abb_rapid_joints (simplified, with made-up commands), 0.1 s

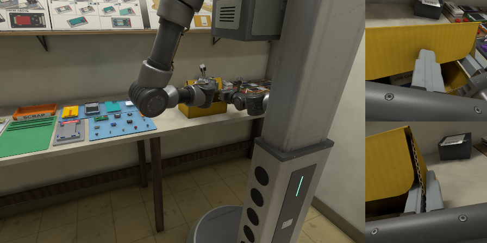R joints -9 4 -54 85 56 10 8, 439 -86 113, 100 -1 -2, -1 -100 -1, 3. L joints 7 25 -78 111 45 -25 10, 405 23 149, 82 -48 -30, -50 -87 0, 0. Torso joints 886. Base. Camera -503 547 463, 82 -36 -44, -40 -92 1
T_ROB_R: MoveAbsJ [-8.7,4.0,-53.9,85.4,55.7,10.1,8.2], v10, fine, tool0;
T_ROB_R: g_MoveTo 3.2;
T_ROB_L: MoveAbsJ [6.6,24.8,-77.9,111.4,45.0,-24.9,9.7], v10, fine, tool0;
T_ROB_L: g_MoveTo 0.0;
Set_torso [886.3];
Set_base [0.0,0.0,0.0];

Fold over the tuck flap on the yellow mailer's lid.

T_ROB_R: MoveAbsJ [-8.7,3.9,-53.9,85.5,55.7,10.1,8.2], v20, fine, tool0;
T_ROB_R: g_MoveTo 5.8;
T_ROB_L: MoveAbsJ [9.2,24.6,-77.5,108.2,42.7,-25.5,13.9], v150, fine, tool0;
T_ROB_L: g_MoveTo 0.2;
